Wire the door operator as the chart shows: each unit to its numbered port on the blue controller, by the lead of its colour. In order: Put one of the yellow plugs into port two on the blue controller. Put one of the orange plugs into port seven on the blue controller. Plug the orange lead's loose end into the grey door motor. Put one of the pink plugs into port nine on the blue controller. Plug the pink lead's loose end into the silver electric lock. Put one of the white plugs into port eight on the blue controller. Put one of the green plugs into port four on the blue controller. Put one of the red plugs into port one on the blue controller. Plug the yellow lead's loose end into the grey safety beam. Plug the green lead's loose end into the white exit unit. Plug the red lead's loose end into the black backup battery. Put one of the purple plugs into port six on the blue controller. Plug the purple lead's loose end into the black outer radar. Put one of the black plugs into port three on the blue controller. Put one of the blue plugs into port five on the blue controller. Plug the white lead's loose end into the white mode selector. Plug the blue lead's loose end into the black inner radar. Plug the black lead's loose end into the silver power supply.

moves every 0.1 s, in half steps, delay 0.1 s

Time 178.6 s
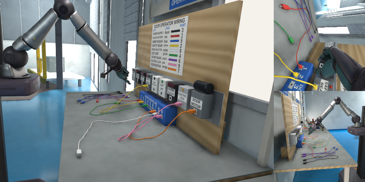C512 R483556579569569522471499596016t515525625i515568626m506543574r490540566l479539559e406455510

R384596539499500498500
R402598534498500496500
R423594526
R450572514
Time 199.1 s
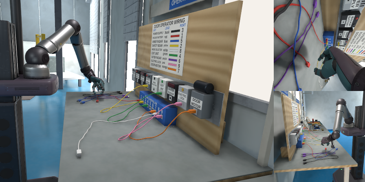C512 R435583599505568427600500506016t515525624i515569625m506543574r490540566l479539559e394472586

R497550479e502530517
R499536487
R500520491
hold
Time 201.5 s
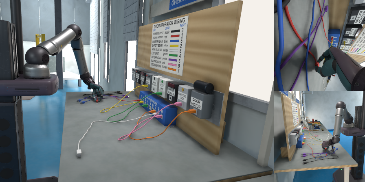C512 R435592596505568427600500507003t515533624i516558625m507544568r490540559l479540554e395476589

Rm500500497r500501498l500501498
R502490487500498500500
R510474469500494500500m500500497r500501498l500501498
R522464440500484500500
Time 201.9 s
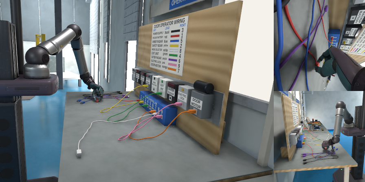C512 R435591594506568427600500508003t515533624i516558625m507544565r490541557l478541552e395475588

R532462409500468500500
R539468385500456500500m500501499r499502499l500501500
R543474371500448500500e480434456
R545480366500446500500
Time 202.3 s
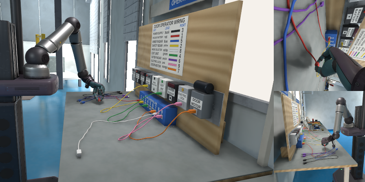C512 R443585578522568430596499529004t515533624i516558625m507545563r490542556l478542551e394464581

R542484365500446500500
R540488366501446502500
R539490369501448502500
R540492373499448503500
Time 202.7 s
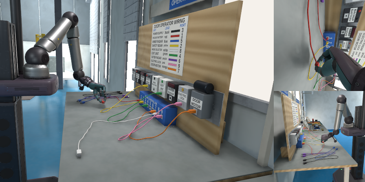C512 R451583556542568439582500557004t515533624i516558625m507545563r490542556l478542551e395459576

R539496376501450502500
R538498378501448502500
R540500378501448502500
R539500376501448502500
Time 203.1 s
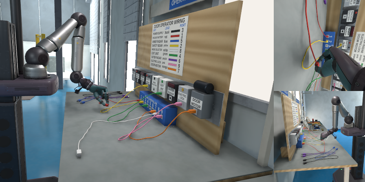C512 R459582536557567453563501578004t515533624i516558625m507545563r490542556l478542551e414462567

R541500372503446501500
R543500371503446501500
R540500378503450501500
R535500389500460500500
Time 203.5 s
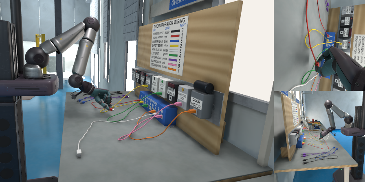C512 R467582516568568472538500592004t515533624i516558625m507545563r490542556l478542551e435470548

R524500416500472500500
R514500451500484500500
hold
R502498495
